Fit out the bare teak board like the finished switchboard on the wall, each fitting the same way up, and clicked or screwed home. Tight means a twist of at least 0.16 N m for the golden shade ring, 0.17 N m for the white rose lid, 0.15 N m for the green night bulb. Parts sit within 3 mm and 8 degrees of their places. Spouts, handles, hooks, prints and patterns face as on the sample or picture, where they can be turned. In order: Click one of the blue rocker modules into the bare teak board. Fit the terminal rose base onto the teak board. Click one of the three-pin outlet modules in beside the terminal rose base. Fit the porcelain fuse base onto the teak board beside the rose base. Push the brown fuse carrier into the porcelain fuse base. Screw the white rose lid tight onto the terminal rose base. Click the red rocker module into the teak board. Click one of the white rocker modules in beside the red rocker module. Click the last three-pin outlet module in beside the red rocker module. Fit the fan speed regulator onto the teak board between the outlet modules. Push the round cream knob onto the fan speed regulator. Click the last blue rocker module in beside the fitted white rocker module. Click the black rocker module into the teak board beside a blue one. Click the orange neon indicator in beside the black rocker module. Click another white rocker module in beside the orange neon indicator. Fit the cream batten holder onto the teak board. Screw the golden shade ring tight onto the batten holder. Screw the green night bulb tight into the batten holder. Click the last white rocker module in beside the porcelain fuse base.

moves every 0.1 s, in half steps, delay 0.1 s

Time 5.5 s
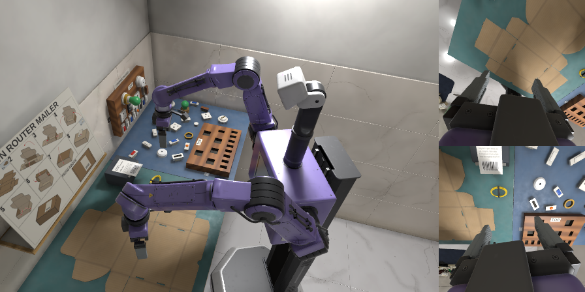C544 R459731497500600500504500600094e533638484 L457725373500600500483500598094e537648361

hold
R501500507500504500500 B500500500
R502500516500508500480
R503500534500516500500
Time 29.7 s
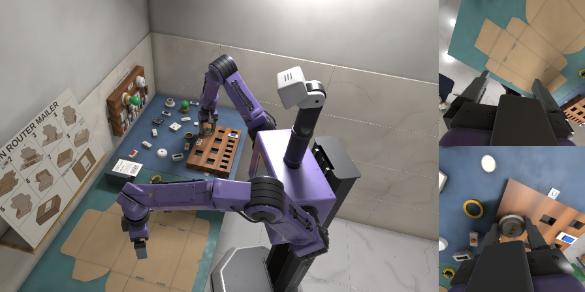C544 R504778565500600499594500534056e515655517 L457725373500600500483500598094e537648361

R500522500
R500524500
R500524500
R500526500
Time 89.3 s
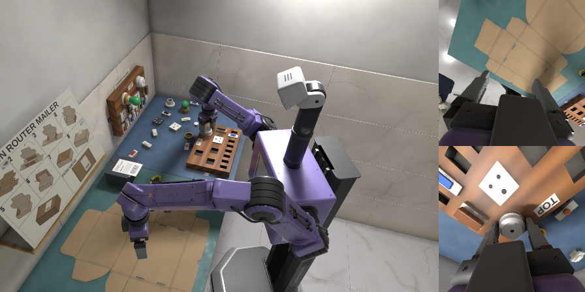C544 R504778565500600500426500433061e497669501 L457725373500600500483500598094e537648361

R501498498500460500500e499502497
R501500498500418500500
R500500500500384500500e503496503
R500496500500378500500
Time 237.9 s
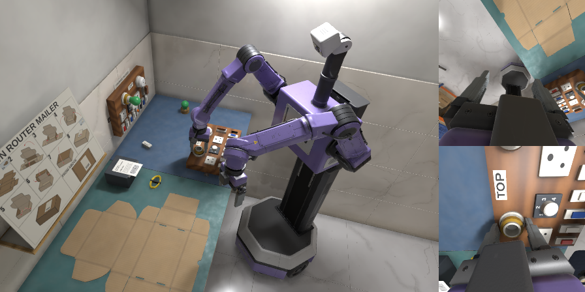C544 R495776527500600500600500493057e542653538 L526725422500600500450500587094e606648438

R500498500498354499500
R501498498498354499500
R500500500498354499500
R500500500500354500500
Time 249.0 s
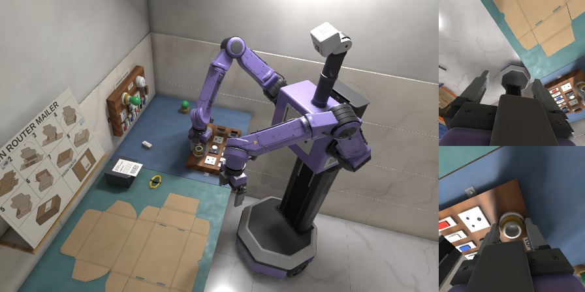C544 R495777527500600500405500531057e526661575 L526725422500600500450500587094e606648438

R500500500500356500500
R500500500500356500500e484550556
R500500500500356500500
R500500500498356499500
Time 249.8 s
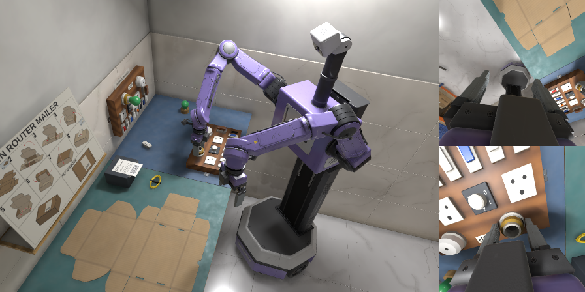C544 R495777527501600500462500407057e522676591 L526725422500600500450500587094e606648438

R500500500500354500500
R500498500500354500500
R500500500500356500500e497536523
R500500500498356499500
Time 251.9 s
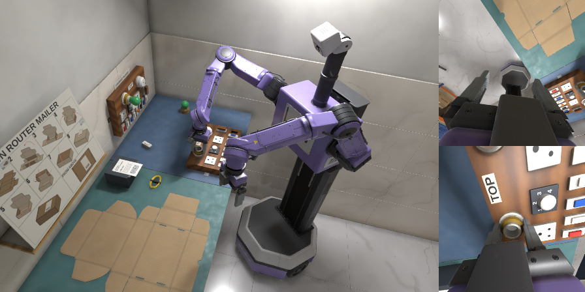C544 R495777527500600500594500467047e520687598 L526725422500600500450500587094e606648438

R500504500500642500500
R500504500500644500500e502472481
R500504500502646501500
R500504500502646501500
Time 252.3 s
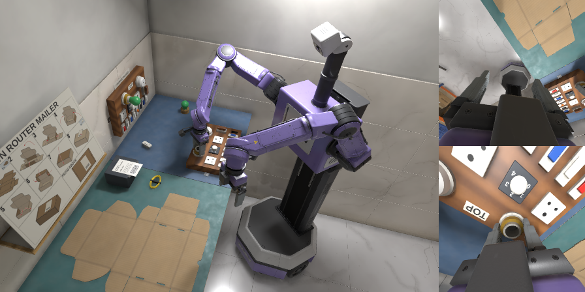C544 R495777527500600500545500411047e521682596 L526725422500600500450500587094e606648438

R500504500502648501500e504464471
R500504500502648501500
R500504500500646500500
R500504500500646500500
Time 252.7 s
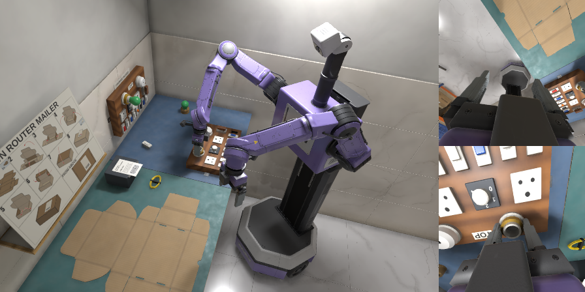C544 R495777527500600500467500406047e522677592 L526725422500600500450500587094e606648438

R500504500501646498500e509454454
R500504500501648498500
R500504500501648498500e512456448
R500504500501648498500
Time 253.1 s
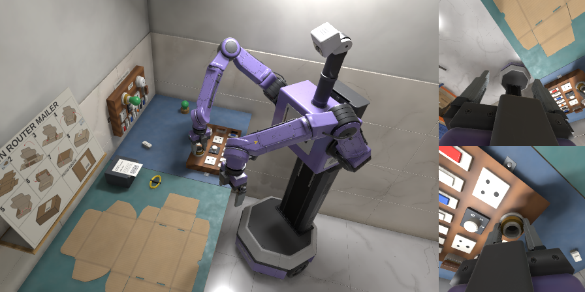C544 R495777527500600500409500458047e523669586 L526725422500600500450500587094e606648438

R500504500501646498500
R500504500501646498500e518458434
R502504501501646498500
R502502501501646498500e521466433
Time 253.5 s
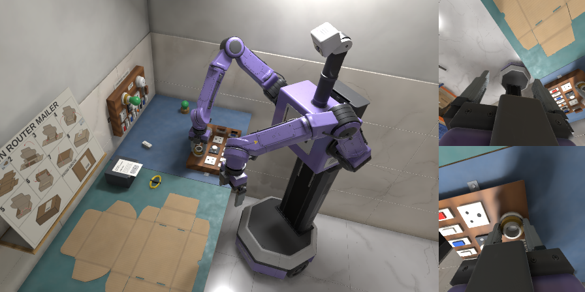C544 R495777527500600500407500537047e526662576 L526725422500600500450500587094e606648438

R502502501501646498500
R502502501501646498500
R502502501501646498500
R502502501500648500500e524484434
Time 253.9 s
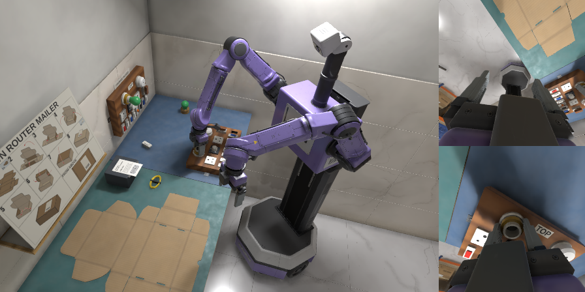C544 R495777527500600500462500592047e530656565 L526725422500600500450500587094e606648438

R500502500500648500500
R500502500500646500500
R500502500500646500500
R500502500500646500500
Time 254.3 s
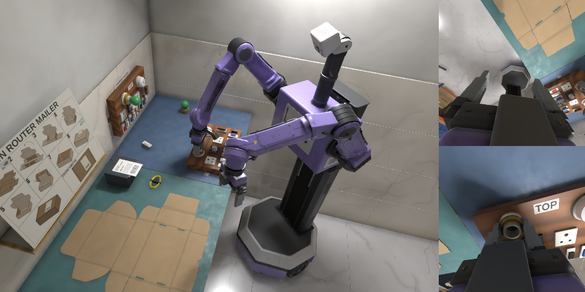C544 R495778527500600500541500591047e534654555 L526725422500600500450500587094e606648438

R500502500500646500500
R500502500502646501500
R500502500502644501500e525504443
R500502500502644501500
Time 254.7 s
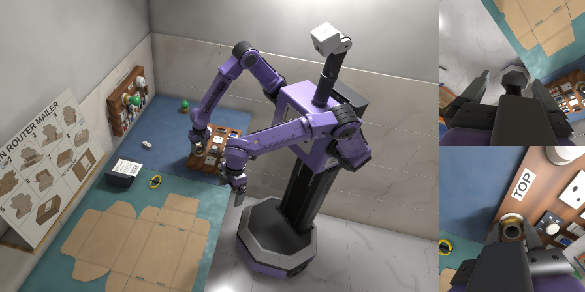C544 R495778527500600500594500533047e538653545 L526725422500600500450500587094e606648438

R500500500500644500500
R500500500500646500500
R500500500502646501500
R500500500502644501500
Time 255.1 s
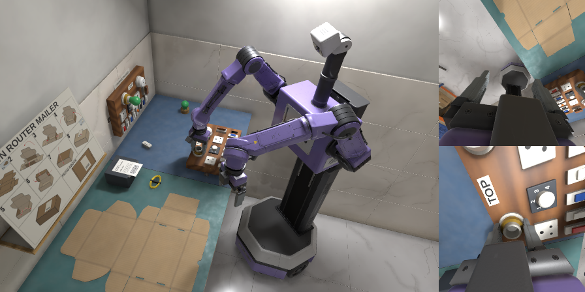C544 R495778527500600500589500455047e542654536 L526725422500600500450500587094e606648438

R500500500502636501500
R500500500500600500500
hold
hold
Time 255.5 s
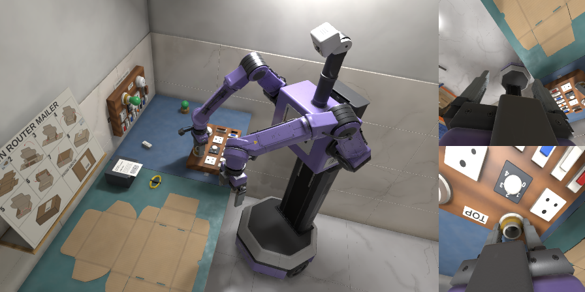C544 R495778527500600500541500409047e546656528 L526725422500600500450500587094e606648438

hold
hold
hold
R500500500500502500510
hold
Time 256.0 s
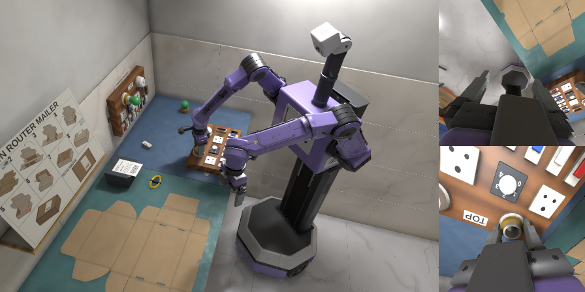C544 R495778527500600500536500407047e547657527 L526725422500600500450500587094e606648438

hold
hold
R500500500500490500500
R500500500500476500500
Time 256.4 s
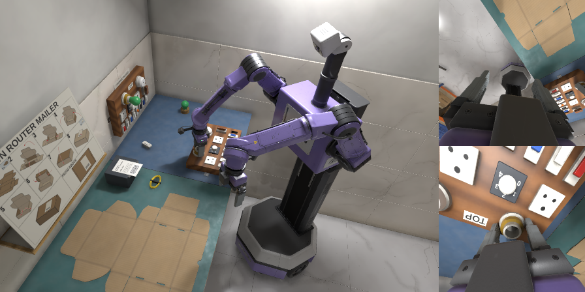C544 R495778527500600500535500406057e547657527 L526725422500600500450500587094e606648438

R500500500500452500500
R500500500500426500500
R500500500500404500500
R500500500500392500500
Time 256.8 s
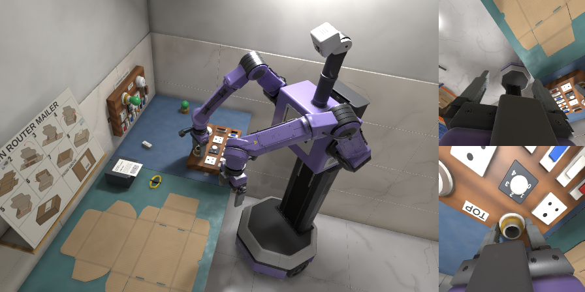C544 R495778527500600500554500416057e546656529 L526725422500600500450500587094e606648438

R500500500500388500500
R500500500500388500500
R500498500500406500500
R500498500500440500500
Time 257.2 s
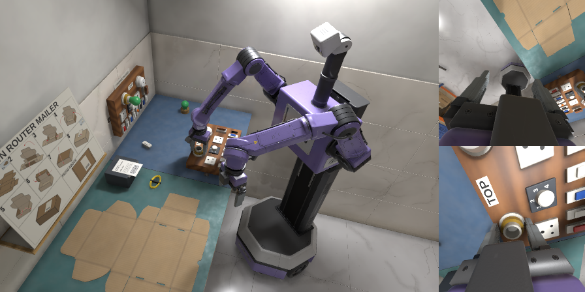C544 R495778527500600500595500469057e543654535 L526725422500600500450500587094e606648438

hold
hold
R501500498500498500500
hold
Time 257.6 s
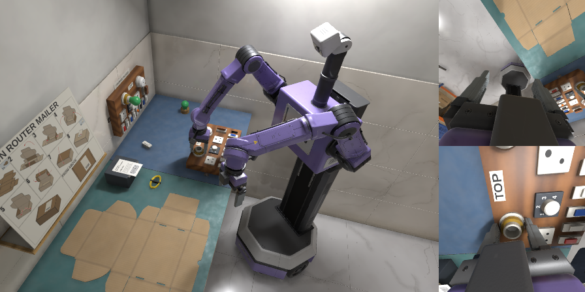C544 R495778527500600500599500487057e541654538 L526725422500600500450500587094e606648438

R502500501500500500484
hold
hold
hold
R500500500500500500493
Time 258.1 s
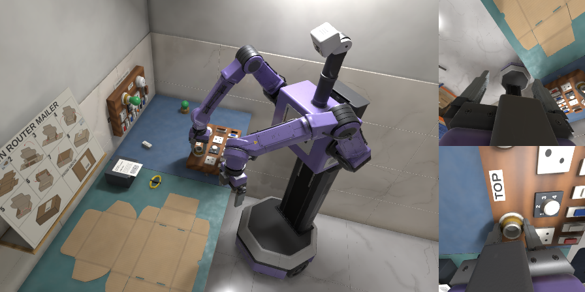C544 R495778527500600500599500488047e542654538 L526725422500600500450500587094e606648438

hold
R500500500500500500504
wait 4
R500500500500516500500
R502500501500534500500e502502495
R501500503500560500500
R501500503500578500500
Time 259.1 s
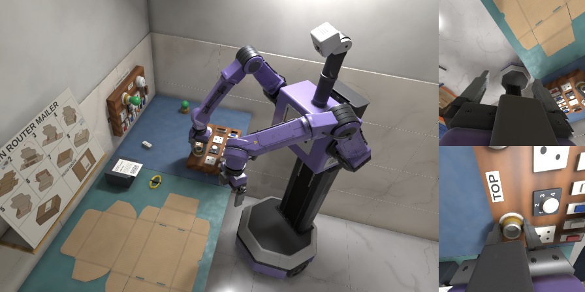C544 R495778527500600500598500478047e542654537 L526725422500600500450500587094e606648438

R502500501500590500500
R502500501500592500500
R500500500500570500500
hold
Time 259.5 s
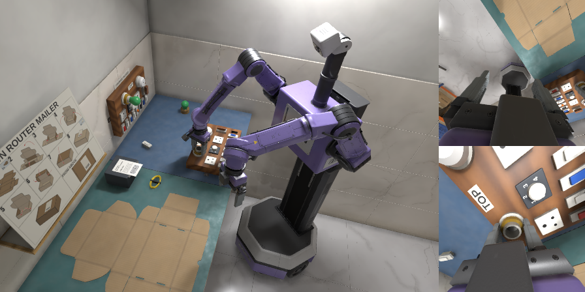C544 R495778527500600500577500437047e544655533 L526725422500600500450500587094e606648438

hold
hold
R500500500500506500504
hold
hold
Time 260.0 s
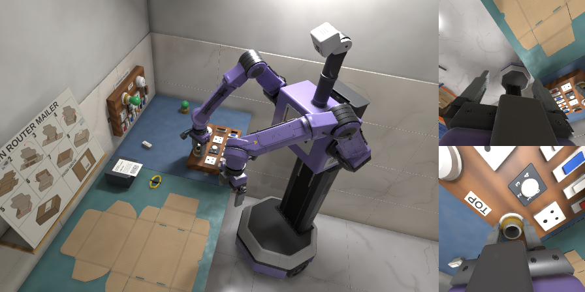C544 R495778527500600500571500429046e545655531 L526725422500600500450500587094e606648438

R500500500500504500500
hold
hold
R500500500500504500511
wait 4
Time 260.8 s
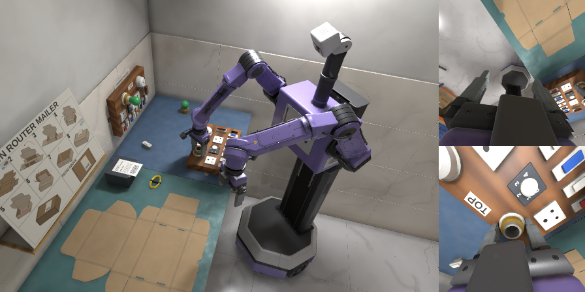C544 R495778527500600500570500428057e545655531 L526725422500600500450500587094e606648438

hold
R500484500
R499466502
R498446510500496500500
R495438526500490500509
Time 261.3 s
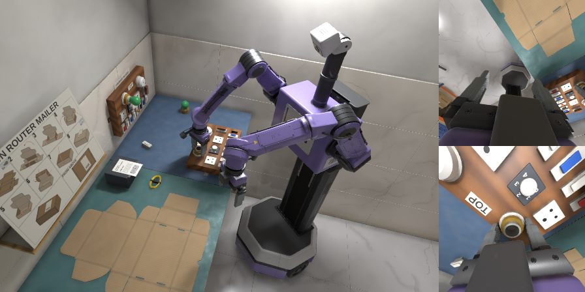C544 R495776527500600500569500428057e546654531 L526725422500600500450500587094e606648438

R485450559500478500500
R477470593500466500500
R470490620500456500500
R466498633500452500500
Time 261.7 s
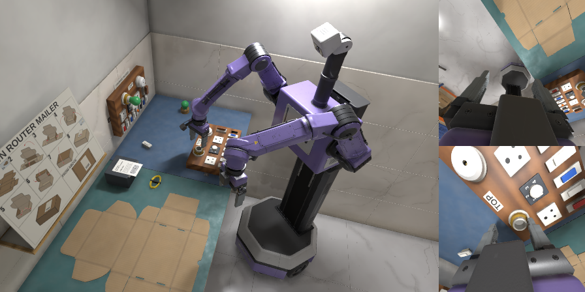C544 R493768534500600500576500435066e548649537 L526725422500600500450500587094e606648438

R464502642500450500500
R464500642500448500500
R465500644502446501500
R465500644502446501500
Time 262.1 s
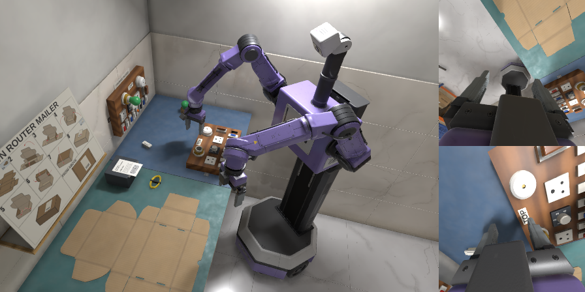C544 R487767556500600499591500458066e541648552 L526725422500600500450500587094e606648438

R463500645502446501500e474514609
R464502643500448500500e478520610
R464502643500448500500e482524610
R465500644502448501500e487530605
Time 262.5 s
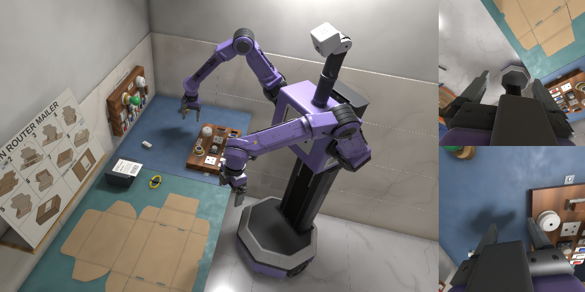C544 R481767579500600499599500487066e537650570 L526725422500600500450500587094e606648438

R465500646502448501500
R464500643502448501500
R465500640502450501500
R468500628502452501500
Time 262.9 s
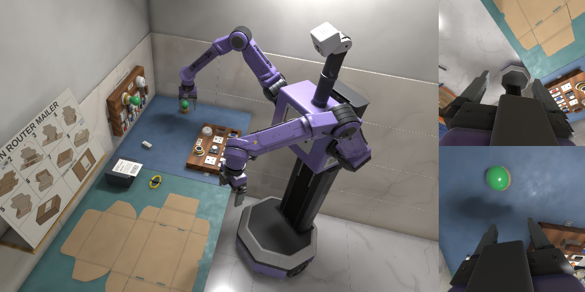C544 R475767602500600499599500516066e535655587 L526725422500600500450500587094e606648438

R476500601502462501500
R483502569502474501500
R491506535
R495508515
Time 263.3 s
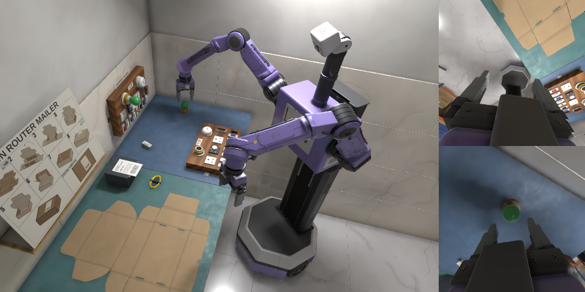C544 R471768619500600500593500537066e534662598 L526725422500600500450500587094e606648438

R498510504500498500500
R498510499
hold
R500504500
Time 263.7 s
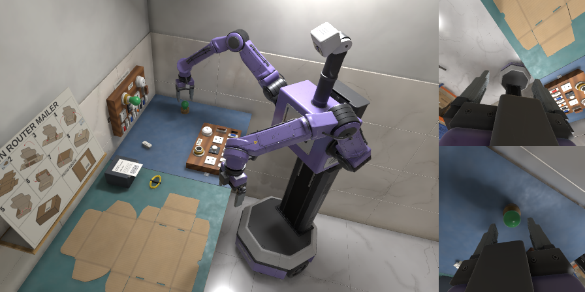C544 R470769622500600500591500541066e534664600 L526725422500600500450500587094e606648438

hold
hold
R500504500
R500512500
R500526500
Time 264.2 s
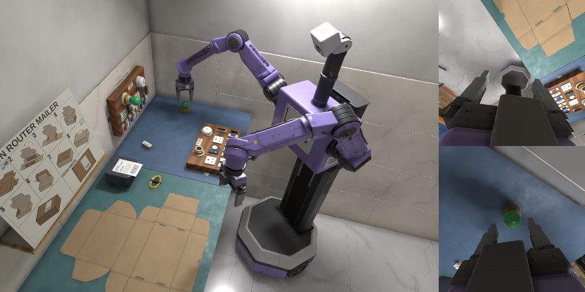C544 R470770622500600500591500541066e533664600 L526725422500600500450500587094e606648438

R500538500
R502546501
R500546500
R500538500e491524511
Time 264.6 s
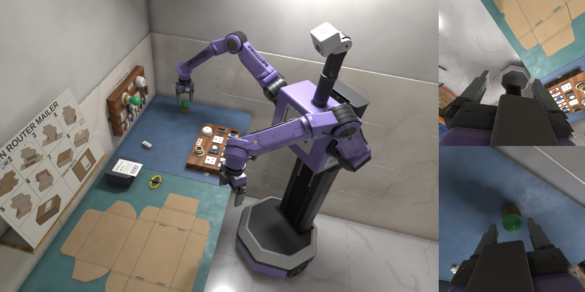C544 R470775622500600500591500541066e532667600 L526725422500600500450500587094e606648438

R500528500
R502516501
hold
hold
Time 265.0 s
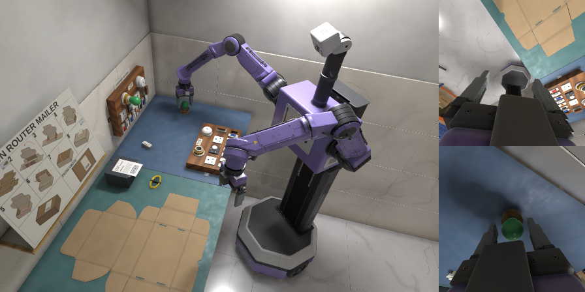C544 R470780622500600500591500541066e530670602 L526725422500600500450500587094e606648438

hold
R500500500500500500473
hold
hold
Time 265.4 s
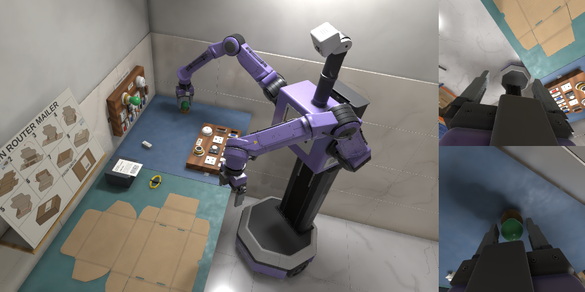C544 R470780622500600500591500541061e530670602 L526725422500600500450500587094e606648438

hold
hold
R500500500500500500495
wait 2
R500488500
R501472498
R501442492500498500500
R506420481500494500500
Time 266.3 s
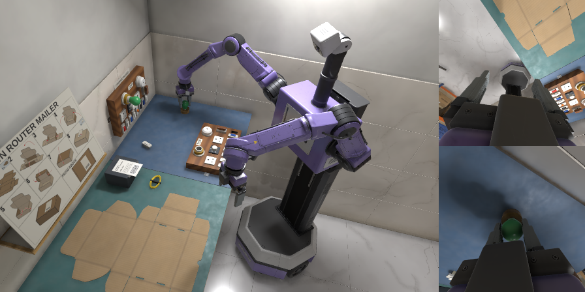C544 R470779622500600500591500541043e531670602 L526725422500600500450500587094e606648438

R511406455500484500500
R520406424500474500500e538424449
R527428398500464500500e535428439
R531452378501456498500e533438440
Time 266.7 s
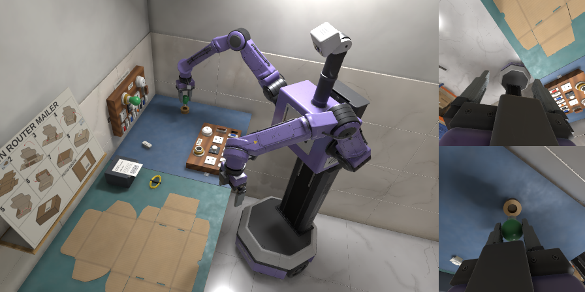C544 R472766617499600500588501547043e536660597 L526725422500600500450500587094e606648438

R533476368501452498500
R535490365499452497500
R537498366498452499500
R537500366498452499500
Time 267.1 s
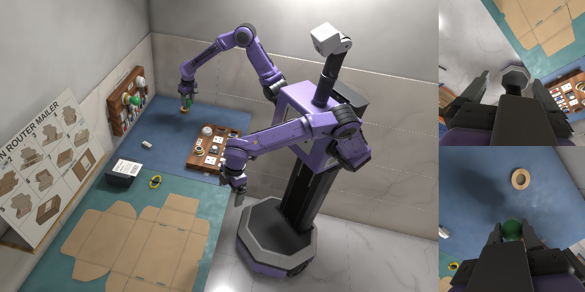C544 R476760599500600501576500565043e540651588 L526725422500600500450500587094e606648438

R535500365500450500500
R535500365500450500500
R535500365498452499500e508486462
R534500367498452499500e505490463
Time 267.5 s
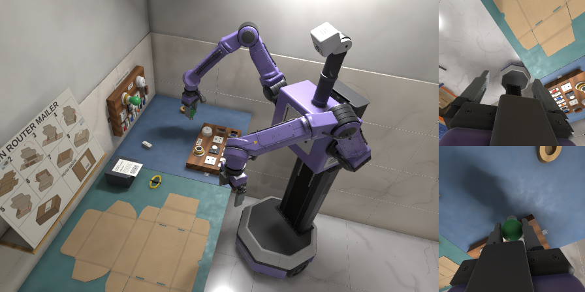C544 R482760575500600501553500585043e543647580 L526725422500600500450500587094e606648438

R534500367498452499500e503492462
R534500367498452499500e499494456
R535500365498452499500e498498454
R534500367498452499500e497500453
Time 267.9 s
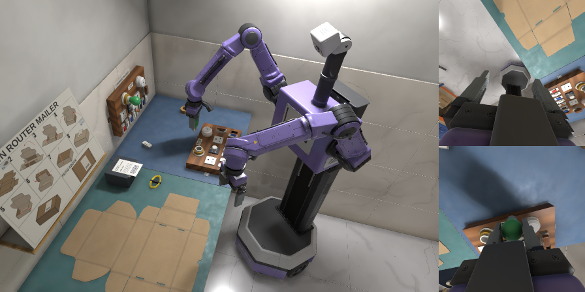C544 R488760554500600501529500596043e544645573 L526725422500600500450500587094e606648438

R532500377500454500500e494502454
R528498390500460500500
R522500420498472499500
R513502449498482499500
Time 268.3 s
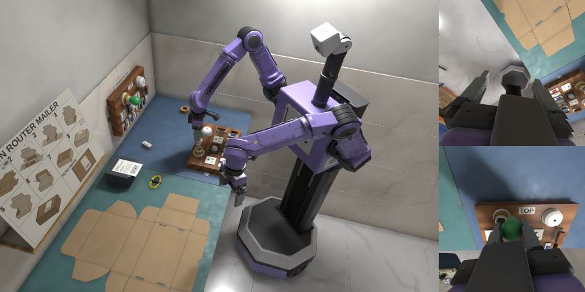C544 R492760535500600501506499600043e543645565 L526725422500600500450500587094e606648438

R506508476
R501512492
R501512498
R500510500
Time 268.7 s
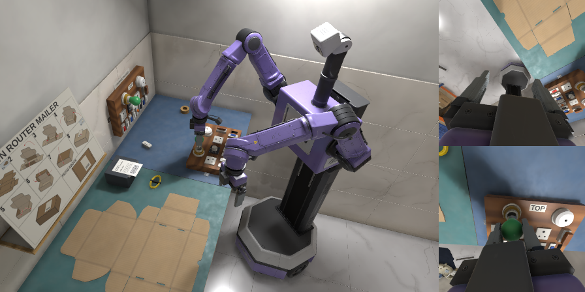C544 R495761527500600500496500600043e542646562 L526725422500600500450500587094e606648438

hold
R500504500
hold
hold
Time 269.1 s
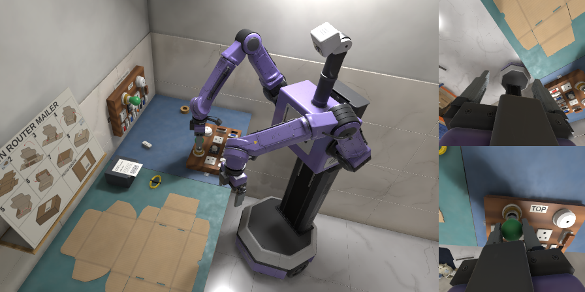C544 R495762527500600500496500600043e541647562 L526725422500600500450500587094e606648438

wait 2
R501502503
R501508503
R501514503
R500518500
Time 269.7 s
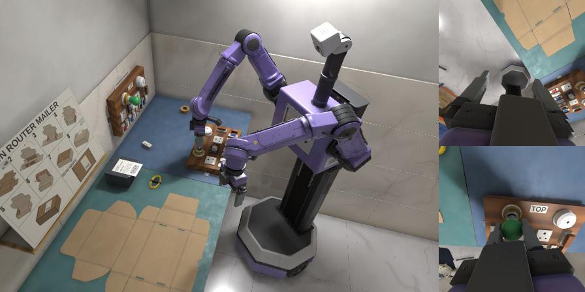C544 R495763527500600500496500600043e541647562 L526725422500600500450500587094e606648438

R500520500
R500520500
R500518500
R500512500
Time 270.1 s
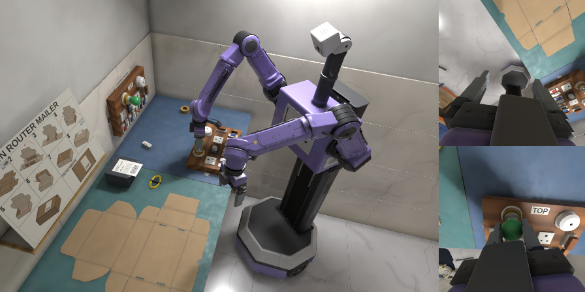C544 R495766527500600500496500600043e539648560 L526725422500600500450500587094e606648438

hold
hold
hold
R500504500500516500500
R500504500500536500500
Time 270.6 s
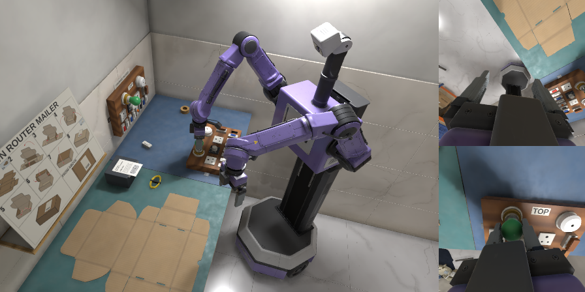C544 R495767527500600500496500600043e539649560 L526725422500600500450500587094e606648438

R500504500500570500500
R500504500500600500500
R500504500500622500500
R500502500500632500500
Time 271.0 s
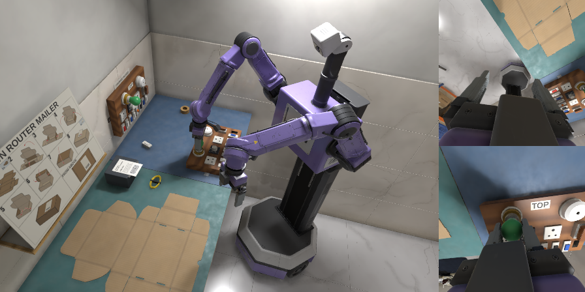C544 R495767527500600500526500597043e540648556 L526725422500600500450500587094e606648438

R500502500502636501500e526500441
R500502500502636501500
R500502500502638501500
R500502500502638501500
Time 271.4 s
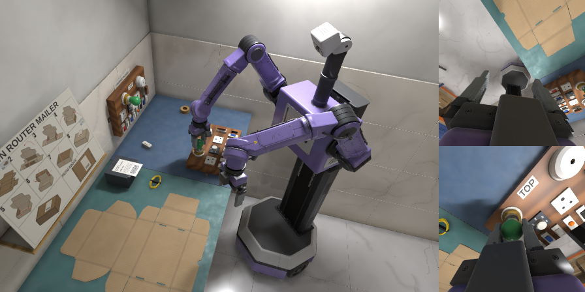C544 R495767527500600500584500555043e544648547 L526725422500600500450500587094e606648438

R500502500502636501500
R500502500502636501500
R498502499500636500500
R498500499500636500500
